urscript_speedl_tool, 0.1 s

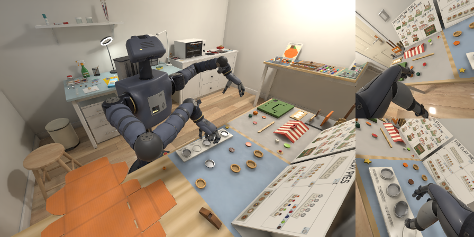R 149 555 594, 0 100 0, 92 0 -39, 60, tips 15 9 125, 24 84 126, 6 84 125, -10 40 66, -21 39 59. L 362 451 930, 0 100 0, -88 0 47, 96, tips 15 12 123, 21 -106 124, 4 -106 125, -13 -107 122, -28 -104 102. Base. Camera 621, -2 57 82, 100 3 0

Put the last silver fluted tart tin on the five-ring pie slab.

speedl(in_tool([-0.181, 0.071, -0.021, 0.00, 0.00, 0.00]), a=5) # right
rq_move(95) # right
set_thumb([0.000, 0.000, 0.000]) # right
set_index([0.000, 0.000, 0.000]) # right
set_middle([0.000, 0.000, 0.000]) # right
set_ring([0.000, 0.000, 0.000]) # right
set_little([0.000, 0.000, 0.000]) # right
speedl(in_tool([0.000, 0.000, 0.000, 0.00, 0.00, 0.00]), a=5) # left
rq_move(0) # left
set_thumb([0.000, 0.000, 0.000]) # left
set_index([0.000, 0.000, 0.000]) # left
set_middle([0.000, 0.000, 0.000]) # left
set_ring([0.000, 0.000, 0.000]) # left
set_little([0.000, 0.000, 0.000]) # left
set_base([0.000, 0.000, 0.00])
